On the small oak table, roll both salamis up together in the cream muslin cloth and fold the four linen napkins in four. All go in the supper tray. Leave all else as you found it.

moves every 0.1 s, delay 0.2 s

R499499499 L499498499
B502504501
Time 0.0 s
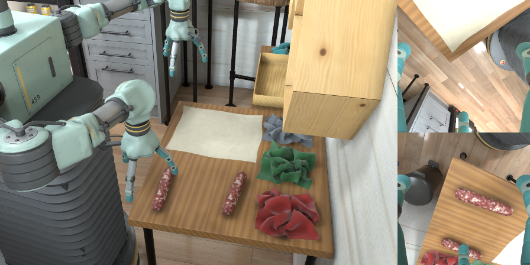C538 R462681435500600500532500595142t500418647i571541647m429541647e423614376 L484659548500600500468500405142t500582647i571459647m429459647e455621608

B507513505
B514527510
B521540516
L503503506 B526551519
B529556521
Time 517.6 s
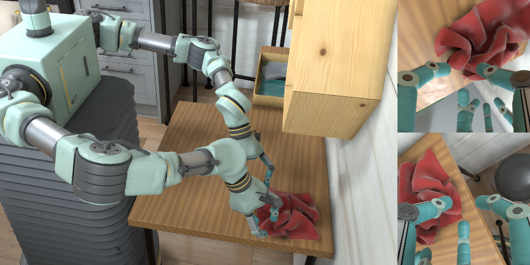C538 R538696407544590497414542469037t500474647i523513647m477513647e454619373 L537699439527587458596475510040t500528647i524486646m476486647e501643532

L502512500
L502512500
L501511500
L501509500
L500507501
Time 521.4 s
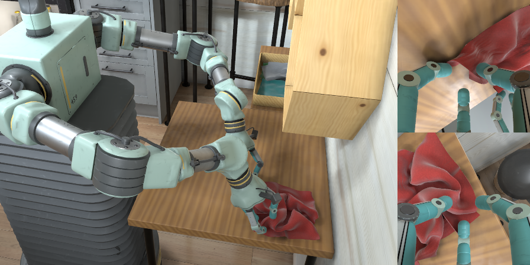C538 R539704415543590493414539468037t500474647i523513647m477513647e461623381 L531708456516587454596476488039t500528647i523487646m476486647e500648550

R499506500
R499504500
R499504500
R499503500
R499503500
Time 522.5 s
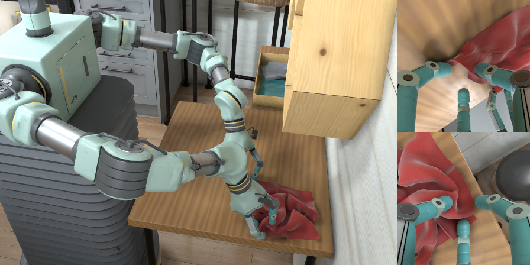C538 R539708415543590491413538468036t500474647i523513647m478512646e462626382 L531708456516587454596476488039t500528647i524486647m476486647e500648550

R482500502 L497500514501506500500
R482500503e497496496 L496500515501506500500
R482500503500500501500m497503502 L495500514500506501500
R482500504m497504502 L495500514501506501500
R482500504 L495501513501506501500
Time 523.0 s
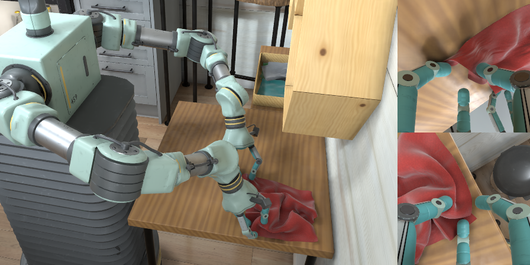C538 R533709415542590491413538468035t500474647i523513647m479511646e460625379 L530708461513588454595476480040t500528647i525486646m476486647e500647553

R482500504500500501500m496505502 L495501513501506500500i507496502
R483500504 L494501513501505500500
R483500504500500502500m495505502 L493501514501505500500
R483500505m495505502 L492501514501505500500
R483500505 L491501514501505500500i506495502
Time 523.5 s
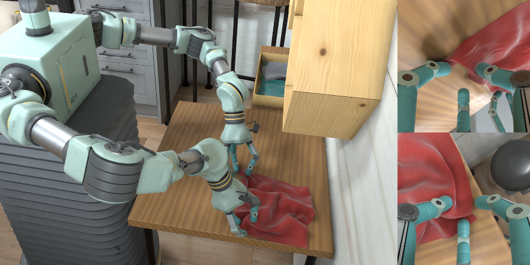C538 R527709417541591491413537468035t500474647i523513647m479512646e458623377 L528708466509589454593477472040t500528647i525486647m476486647e499646558

R483500506500500501500m494506502 L490501514501505500500
R483500507500500502500 L489501514501505501500
R484500507 L489501514501505501500
R484501508500500502500 L488501514501505501500
R484501508500500502500m494505502 L487501514501504500500i506495502
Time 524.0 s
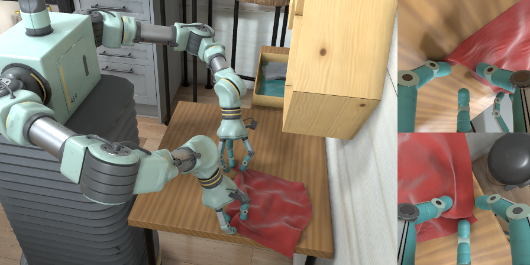C538 R520708419539591492412535468036t500474647i523513647m478513646e457622376 L525708471505589455591477466040t500528647i525486647m476486647e498645563

R483501508 L486501514501504500500i505495502
R483501508500500502500 L486501513502504500500
R483501508500500502500 L486501513502504500500
R483501508m493505502 L486500512502504501500
R482500509501500502500 L485500511501504501500
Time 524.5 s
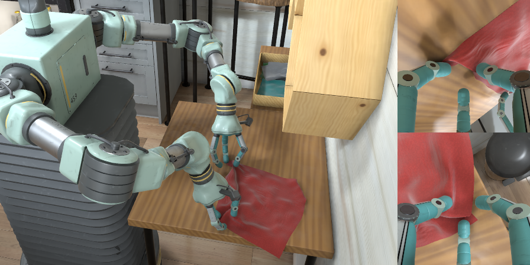C538 R515709422538592492411533468036t500474647i523513647m478513646e457622375 L520708476503590456589478460040t500528647i524486647m476486647e497645568

R483500508 L486500510501504501500
R487500506 L489501508
R493501503500500501500
hold
Rm494505503
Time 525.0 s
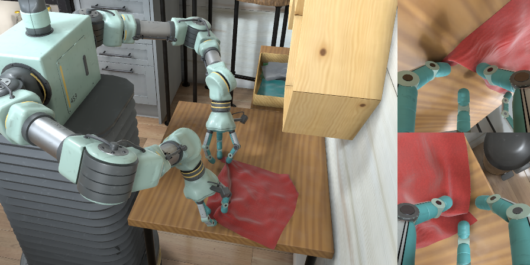C538 R508709425536593493410532469037t500474647i523513647m477513646e456622375 L515708481500591458587479455040t500528647i525486647m476486647e496644572

L499501500500500500500
Rm495506503
R499501500500500503500e503498504
R500502500501500507500e504497505 L498500501i505496502
R501503500502500512500
R502503500503500514500
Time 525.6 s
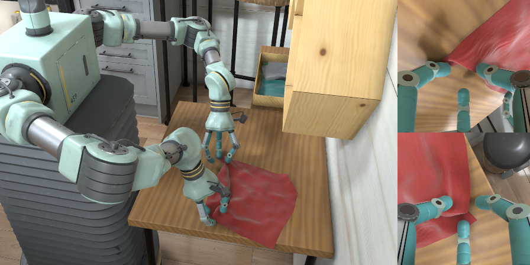C538 R508709425534594493410531469037t500474647i523513647m477513647e456621375 L515708481500591458586479454040t500528647i524486647m476486647e496644573

R502503500503500515500 L498500501
R502503500503500515500 L497500501
R501503500502500513500t500497500i502501500m492508502 L496500501
R499503500502499510500m491508502 L495500501500501500500
R497502500t500495500i504502500m489509502 L494501502
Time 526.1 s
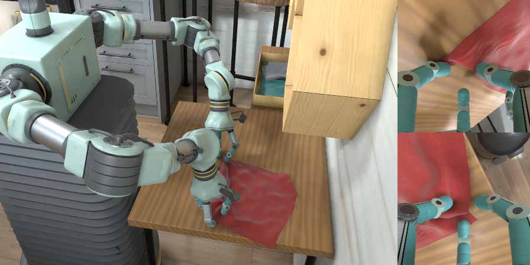C538 R508710425515599497406514470037t500474647i523513647m477513647e459620378 L514708482500591458586479454040t500528647i525486647m476486647e496644573

R495502499501500503500m489508502 L493501502501501500500i504497501
R495501499500500502500t500495500i505503500m487508501 L492501503501501500500
R494502499 L492500502
R495502500t500495500i505503500m488508500 L493500502501501500500i504496501
R495502500500500501500 L493500502
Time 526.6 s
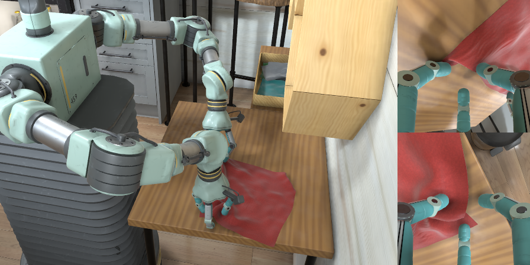C538 R507710425508600499405507470051t500468647i528516647m470519647e459620379 L512708483499591458586479453040t500528647i525486647m476486647e495644574

R495501500500500501500t500495500i505503500m489507500 L493500502500501500500
R495501499 L493500502500502500500
R495501500500500501500t500495500i505503500m491505500 L493500502
R495501500 L493500503i503496502
R496501500t500495500i504503500m493504501 L493500503501501500500
